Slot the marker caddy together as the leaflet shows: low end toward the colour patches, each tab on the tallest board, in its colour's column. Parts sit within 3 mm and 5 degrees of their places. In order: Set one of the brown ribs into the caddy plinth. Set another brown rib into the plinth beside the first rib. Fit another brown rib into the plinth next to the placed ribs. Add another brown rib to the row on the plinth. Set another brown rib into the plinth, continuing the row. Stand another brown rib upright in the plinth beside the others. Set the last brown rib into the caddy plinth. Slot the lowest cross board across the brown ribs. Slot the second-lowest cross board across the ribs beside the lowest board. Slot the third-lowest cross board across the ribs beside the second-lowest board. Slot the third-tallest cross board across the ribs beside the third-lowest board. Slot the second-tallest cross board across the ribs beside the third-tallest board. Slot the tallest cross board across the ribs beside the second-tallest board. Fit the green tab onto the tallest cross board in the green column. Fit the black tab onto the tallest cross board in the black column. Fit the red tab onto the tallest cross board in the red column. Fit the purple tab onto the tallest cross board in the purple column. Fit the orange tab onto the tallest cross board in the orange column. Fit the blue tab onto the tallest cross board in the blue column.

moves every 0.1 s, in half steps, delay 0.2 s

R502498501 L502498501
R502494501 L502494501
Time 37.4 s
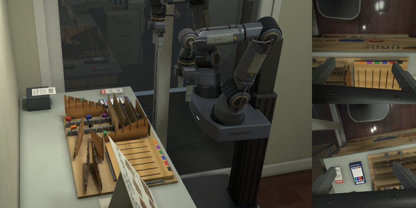C528 R509666703500600500520500402110e559616763 L537683614500600500520500402110e614618625

R502480501e500482500 L502480501e500482500
R503464502e502464501 L503462502e500464500
R503450502e502454501 L503450502e502454501
R503448502e500456500 L503448502e500456500
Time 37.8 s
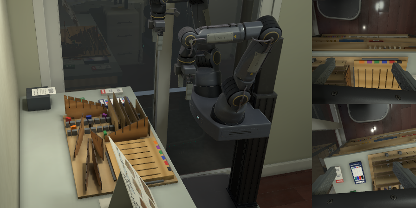C528 R509663703500600500520500402110e559615763 L536680614500600500520500402110e614617624

R502448501e500456500 L502448501e500456500
R502456501e500458500 L502454501e500458500
R502458501e500458500 L502458501e500458500
R503468502e502458501 L502468501e500458500
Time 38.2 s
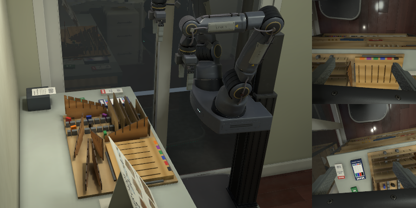C528 R509653703500600500520500402110e559605762 L537670614500600500520500402110e614607625

R503480502e501468503 L503482502e500468500
L503494502
R502500501
hold
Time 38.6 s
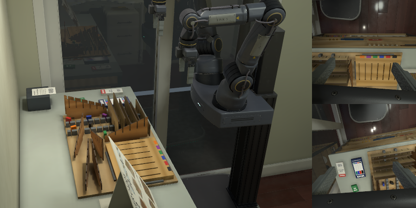C528 R509647703500600500520500402110e559597763 L537664614500600500520500402110e614599625

hold
L491498492
L477498480
L459498464
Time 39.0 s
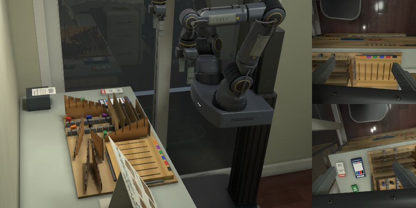C528 R509647703500600500520500402110e559597763 L536664614500600500519500402110e614599625

L448498451
L453500455
L468500472
L487498487
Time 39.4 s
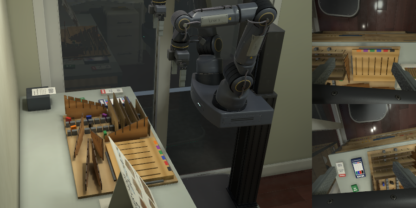C528 R509647703500600500520500402110e559597763 L527664605500600500520500402110e605598622

hold
hold
hold
hold
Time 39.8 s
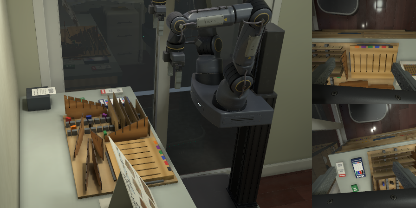C528 R509647703500600500520500402110e559597763 L524664602500600500520500402110e600599621

hold
L502496504
L504496505
hold
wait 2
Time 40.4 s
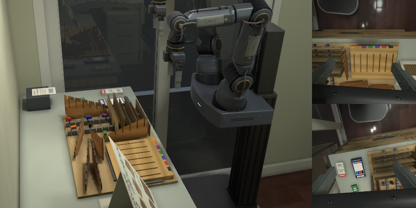C528 R509647703500600500520500402110e559597763 L524664603500600500520500402110e600599621

B501502500
B504509502
B507520503
B511531505
B515541506
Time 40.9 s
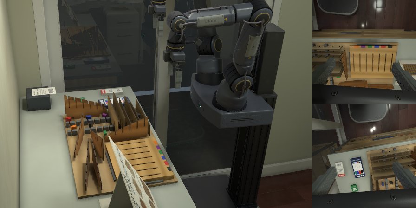C528 R509647701500600500520500402110e558597761 L524664601500600500520500402110e600599620

B519548508
B521555509
B522559510
B523564510
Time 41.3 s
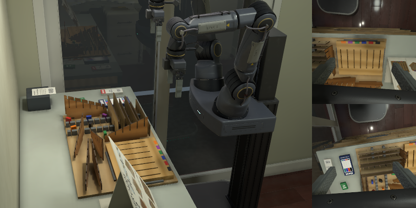C528 R506647680500600500522500402110e555597743 L523664580500600500522500402110e599599603

B523564510
B523563511
B523562511
B521557509
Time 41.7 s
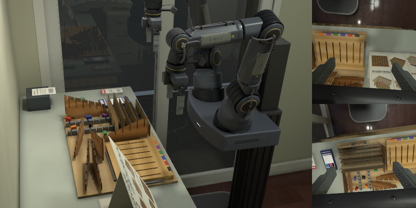C528 R502647649500600500525500403110e549597715 L523664549500600500525500403110e598599576

B520553508
B517544507
B513535506
B510526504
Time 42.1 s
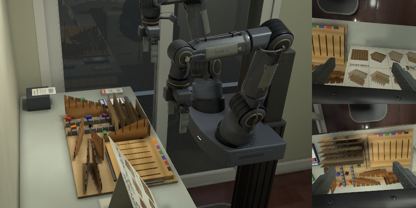C528 R500647618500600501528501404110e544597682 L523664519500600501528500404110e597599545

B506515503
hold
hold
hold
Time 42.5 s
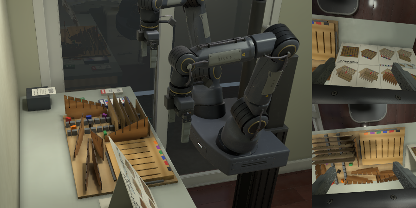C528 R499647609500600501529501404110e543597674 L523664511500600500528500404110e598599537

hold
hold
hold
hold
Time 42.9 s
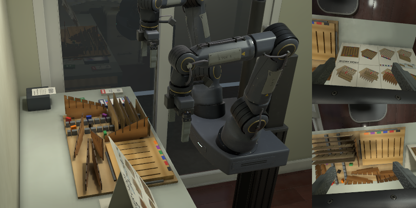C528 R499647610500600500529500404110e543597674 L523664511500600500528500404110e597599537

R493512492500510500460
R480530477500522500460
R459562449500540500460
R441588427500558500500
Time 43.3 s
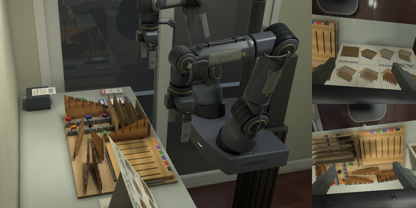C528 R497650607500600500522500402110e541597671 L524664511500600500528500404110e597599537

R427608411500572500500
R422616405499578502460
R419620402499580502460
R418624401499582502460
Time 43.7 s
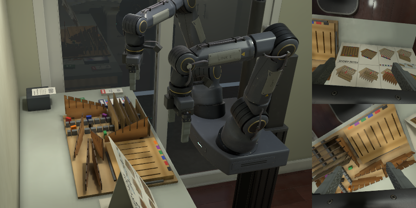C528 R485668592501600501481501402077e532600658 L523664511500600500528500404110e597599537

R419620402499582502460
R419620402498582503460
R424612409498576503470
R433600421499566502500
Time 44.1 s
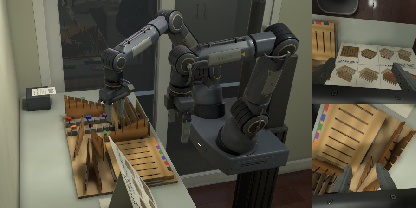C528 R467694571501600501429501430039e518614632 L523664511500600500528500404110e598599537

R449574442499550502500
R470546463499532502500
R487518484
R497504498499504502500
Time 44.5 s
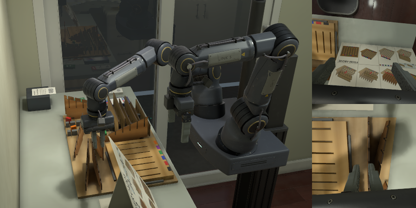C528 R455713556501600501406501465016e509638612 L523664511500600500528500404110e598599537

hold
hold
hold
hold
R502496504
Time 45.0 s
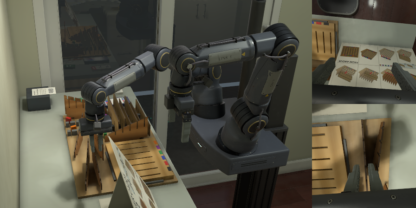C528 R454714554500600500405500469016e508643610 L524664511500600500528500404110e598599537

hold
hold
R502498504
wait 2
R502514501
R502534501
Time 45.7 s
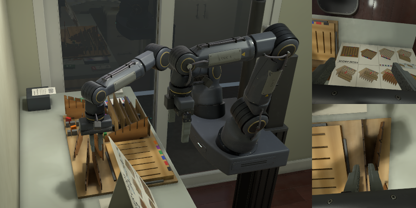C528 R454714555500600500405500469016e508642610 L523664511500600500528500404110e598599537

R500560503500502500500
R499572502
R499562502
R500542503
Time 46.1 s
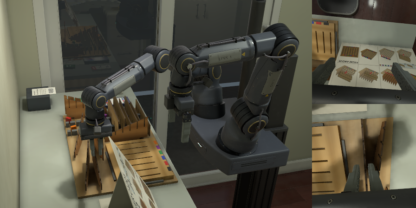C528 R454723555500600500405500470016e507647609 L524664511500600500528500404110e598599537

R500518503
hold
hold
R502498501499500502484
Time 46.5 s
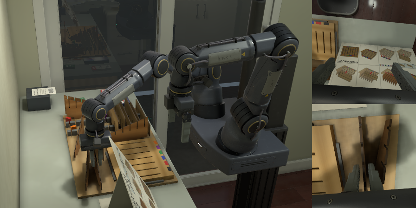C528 R453731555500600500405500470016e506649608 L524664511500600500528500404110e598599537

hold
hold
hold
hold
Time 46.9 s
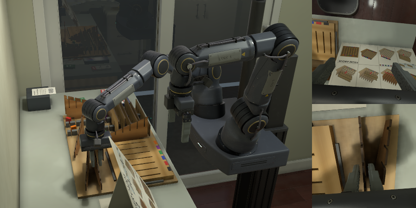C528 R453731554500600500405500470014e506649608 L524664511500600500528500404110e598599537

hold
hold
hold
R502484504
R502466504
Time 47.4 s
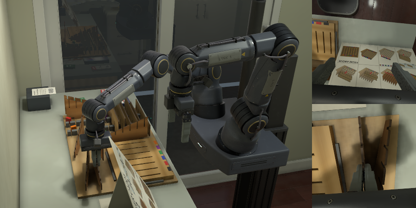C528 R453731554500600500405500470003e506649608 L523664511500600500528500404110e598599537

R503434502
R503410502
R507394501500496500500
R517394501503486500500
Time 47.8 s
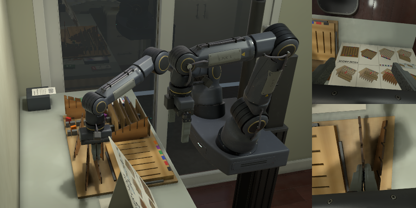C528 R453722554499600500405499470003e507646609 L523664511500600500528500404110e598599537

R537416502503468500500
R556440501502448501500
R574470500503432502500
R585490499503420502500
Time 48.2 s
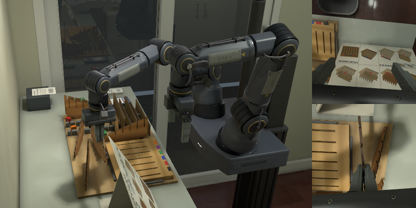C528 R458702554499600501411500455003e511637611 L523664511500600500528500404110e598599537

R592504497503416502500
R589512497503414502500
R591536496502414504500e522470517
R588562496502416504500e511482512
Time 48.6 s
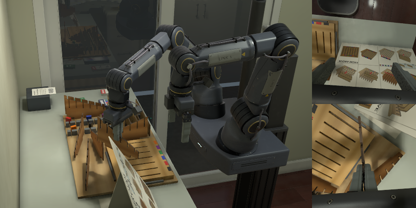C528 R476701553496600502450500413003e519624615 L524664511500600500528500404110e598599537

R584582498500420503500
R574588497500430503500
R555572498500448503500
R534544499499468502500
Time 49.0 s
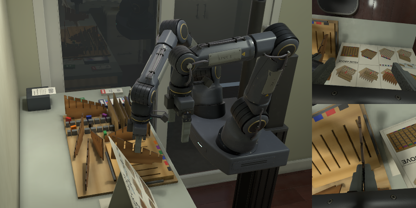C528 R494715552493600500508500400003e523619617 L523664511500600500528500404110e597598537

R517520501
R506506502500496500500
R502498504500500500500
hold
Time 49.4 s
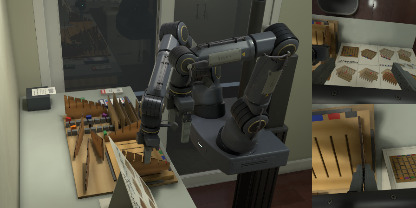C528 R500724552492600498528500404003e523621615 L523664511500600500528500404110e597598537

hold
hold
R502502501
R502506501
R502508501
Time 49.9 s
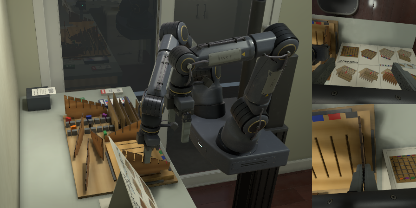C528 R500724552492600498528500404003e523621615 L524664511500600500528500404110e597598537

R503508502
R505508504
R506508505500500497500
R505506504501500496500
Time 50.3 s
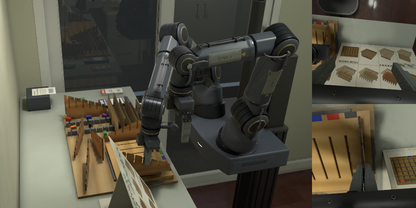C528 R500725551492600498528500404003e523622615 L523664511500600500528500404110e597598537

R503508502503500493500
R502510501503500493500
R500510503502500491500
R500508503501500493500
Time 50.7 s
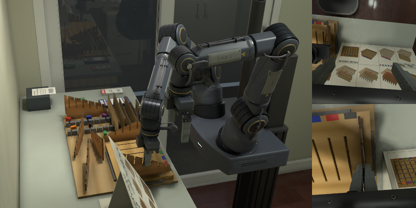C528 R500727552495600498528500404003e521623614 L523664511500600500528500404110e597598537

R500508503501500496511
R502506501
hold
R503504502500500500500
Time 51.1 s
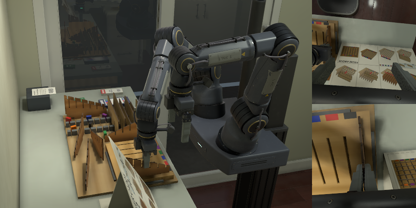C528 R500729551499600499528500404003e519626614 L523664511500600500528500404110e598598537

hold
R500500503
hold
hold
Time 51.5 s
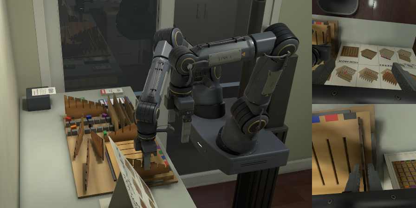C528 R500730551500600500528500404014e518626613 L524664511500600500528500404110e598598537

R500484503
R500466503
R502438501
R499422502500502500503
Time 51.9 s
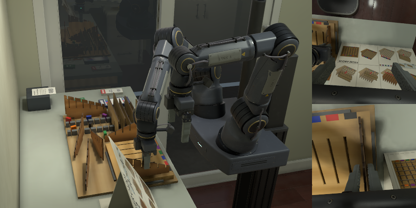C528 R500727551500600500528500404014e519625615 L523664511500600500528500404110e597598537

R488424503501514498500
R473442504501528496500
R454470507499546494500
R435488507501560493500
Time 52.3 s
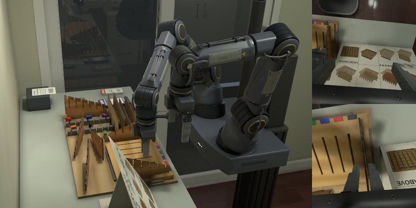C528 R497712552501600500518500402017e521620618 L524664511500600500528500404110e597598537

R427498508501568493500
R423500507498574493500
R423500507496576492500
R423498507496576492500
